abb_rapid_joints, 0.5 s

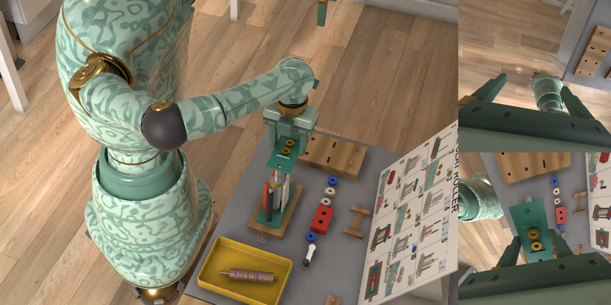R joints 129 33 -108 94 -101 104 -64, 530 -162 212, 0 -1 -100, 100 -2 0, 58. L joints 137 54 -107 101 153 -121 86, 489 296 270, 0 0 -100, 0 -100 0, 110. Torso joints 240. Base. Camera 769 -1088 1280, -25 61 -75, 93 37 -2
T_ROB_R: MoveAbsJ [128.5,32.6,-108.1,94.0,-101.3,103.7,-64.4], vmax, fine, tool0;
T_ROB_R: g_MoveTo 57.6;
T_ROB_L: MoveAbsJ [137.2,54.2,-107.1,100.8,153.2,-120.6,86.4], vmax, fine, tool0;
T_ROB_L: g_MoveTo 110.0;
Set_torso [240.1];
Set_base [0.0,0.0,0.0];

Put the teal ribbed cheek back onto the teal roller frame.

T_ROB_R: MoveAbsJ [127.8,38.4,-109.7,99.2,-103.0,102.1,-64.3], vmax, fine, tool0;
T_ROB_R: g_MoveTo 48.0;
T_ROB_L: MoveAbsJ [137.3,54.2,-107.2,100.9,153.2,-120.7,86.4], vmax, fine, tool0;
Set_base [-0.1,0.1,0.0];
